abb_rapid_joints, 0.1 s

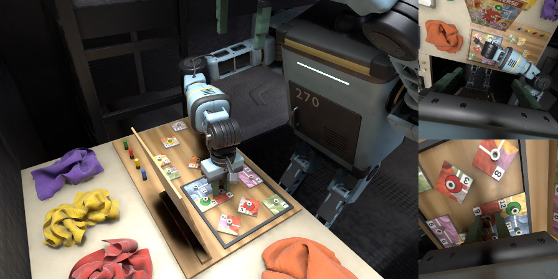R joints 100 15 -92 93 79 -86 -7, 460 -17 35, 0 0 -100, 100 -8 0, 28. L joints 149 0 -82 58 121 -115 68, 432 -19 479, 0 0 -100, 0 -100 0, 110. Torso joints 456. Base. Camera 786 416 637, -43 -67 -61, -84 54 1
T_ROB_R: MoveAbsJ [99.7,15.3,-91.8,93.2,79.3,-85.9,-6.9], vmax, fine, tool0;
T_ROB_R: g_MoveTo 27.8;
T_ROB_L: MoveAbsJ [148.7,0.1,-81.6,58.1,120.8,-115.2,67.9], vmax, fine, tool0;
T_ROB_L: g_MoveTo 110.0;
Set_torso [455.6];
Set_base [0.0,0.0,0.0];

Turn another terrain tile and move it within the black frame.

T_ROB_R: MoveAbsJ [100.1,15.3,-91.5,93.4,79.7,-86.4,-6.8], vmax, fine, tool0;
Set_base [0.0,0.1,0.0];
